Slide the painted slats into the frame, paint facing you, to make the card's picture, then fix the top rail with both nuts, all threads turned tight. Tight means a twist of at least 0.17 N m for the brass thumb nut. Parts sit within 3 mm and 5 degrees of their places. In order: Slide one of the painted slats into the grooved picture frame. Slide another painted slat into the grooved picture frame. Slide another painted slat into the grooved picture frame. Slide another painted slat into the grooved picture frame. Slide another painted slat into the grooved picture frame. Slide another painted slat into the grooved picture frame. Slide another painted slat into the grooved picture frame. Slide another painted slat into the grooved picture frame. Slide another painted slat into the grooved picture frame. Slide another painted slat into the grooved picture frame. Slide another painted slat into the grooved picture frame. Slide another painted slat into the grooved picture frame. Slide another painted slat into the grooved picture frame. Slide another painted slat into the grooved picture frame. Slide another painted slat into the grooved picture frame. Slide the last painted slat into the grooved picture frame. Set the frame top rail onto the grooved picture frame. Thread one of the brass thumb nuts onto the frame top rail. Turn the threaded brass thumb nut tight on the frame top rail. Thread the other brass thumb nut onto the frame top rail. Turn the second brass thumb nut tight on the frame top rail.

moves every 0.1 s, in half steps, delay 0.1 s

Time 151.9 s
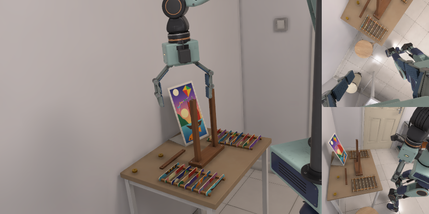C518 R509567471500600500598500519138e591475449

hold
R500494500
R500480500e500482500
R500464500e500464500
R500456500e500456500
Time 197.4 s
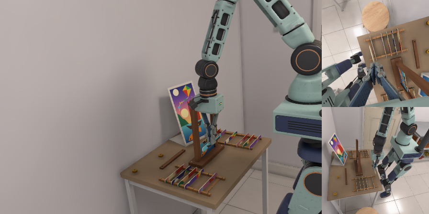C518 R533620524500600500421500562001e581473530

R508416566
R507418567
R506420569
R502422573
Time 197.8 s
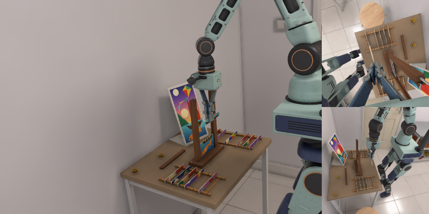C518 R535602538500600500421500562001e596467528

R499426579
R493432585
R490438587
R489452585
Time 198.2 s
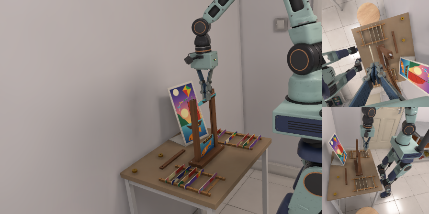C518 R535586555500600500421500562001e601466528

R490468574
R491490554
R495508531
R497510514
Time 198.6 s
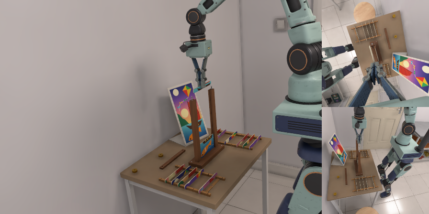C518 R533581568500600499421501562001e600467533

hold
hold
hold
R500522500
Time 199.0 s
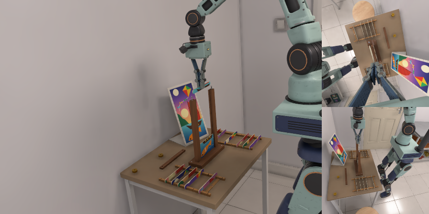C518 R532582570500600500421500562001e600468534

R500544500
R500550500
R500546500
R500562500501500503500
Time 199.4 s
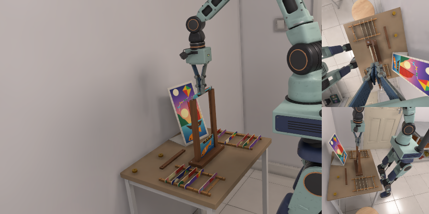C518 R532590570500600499421501562001e597470539

R500584500503500504500
R498602499
R498606499504500505500
R500610500
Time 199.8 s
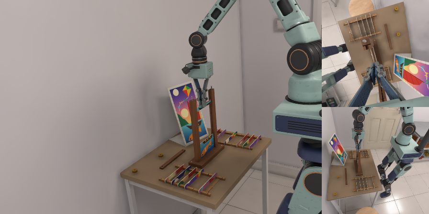C518 R533606569499600500421499562001e591475545

R500608500503500504500
R499606502
R499598502
R499576502
